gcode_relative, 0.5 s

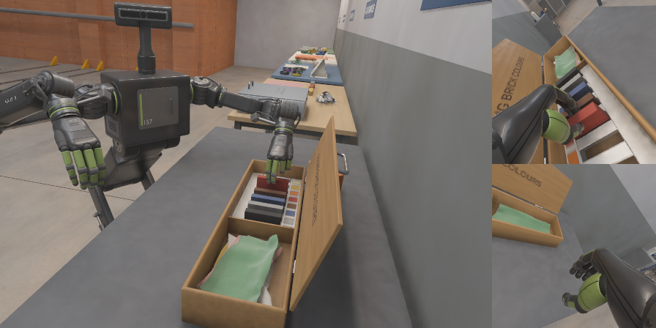R 484 -385 1009, 16 0 -99, 99 0 16, 37, tips 15 21 124, 21 73 126, 4 73 125, -13 73 122, -28 75 110. L 562 133 900, 5 -3 -100, -56 83 -5, 14, tips 16 -32 124, 24 -61 125, 7 -61 125, -10 -43 56, -22 -42 51. Base. Camera 1188 -615 1357, -65 65 -39, 68 73 7

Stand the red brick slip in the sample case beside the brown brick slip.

T1 G91 G1 X0.0 Y0.0 Z0.0 A0.0 B0.0 C0.0 S36.9
T2 G91 G1 X0.1 Y0.2 Z-11.9 A0.0 B0.0 C0.0 S0.0
